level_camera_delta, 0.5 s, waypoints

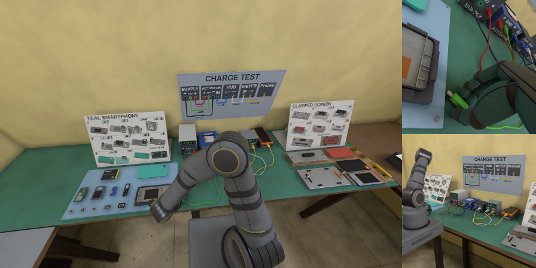R -93 677 247, 0 100 0, 44 0 90, 16, tips 14 24 104, 20 53 105, 4 53 105. Base. Head -6 44. Camera 690, 0 70 72, 100 0 0

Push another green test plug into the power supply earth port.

R498502501500499500495t498504500i500498500m501497500 B500500500
